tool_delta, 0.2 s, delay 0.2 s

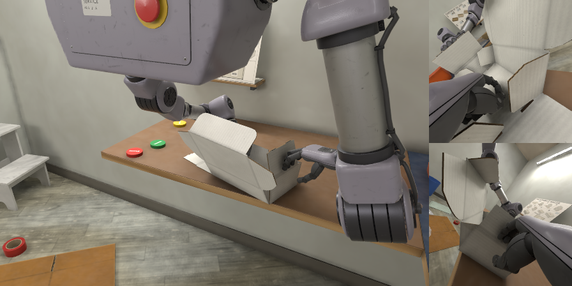R 248 446 739, -32 89 32, -63 -46 63, 38, tips 15 34 124, 24 86 125, 5 88 125, -14 87 122, -37 88 109. L 80 521 914, 1 100 -2, -56 2 83, 0, tips 33 -78 95, 26 -110 121, 5 -40 64, -11 -38 59, -27 -36 54. Base. Camera 1350, 1 42 91, 100 -2 0

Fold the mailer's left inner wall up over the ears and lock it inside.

R498517503506500499502t500500500i500504500m500502500r500500500l500500500 L502502507496500499500t500500500i499514504m500500500r500500500l500500500
